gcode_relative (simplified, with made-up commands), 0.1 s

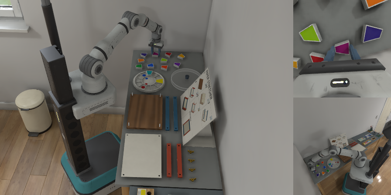R 704 240 23, 0 1 -100, -59 81 0, 46. Base. Camera -451 -1340 1414, 41 60 -69, 83 -55 1

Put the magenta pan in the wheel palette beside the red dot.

G91 G1 X0.2 Y0.1 Z5.6 A-0.3 B-0.3 C0.0 S37.9
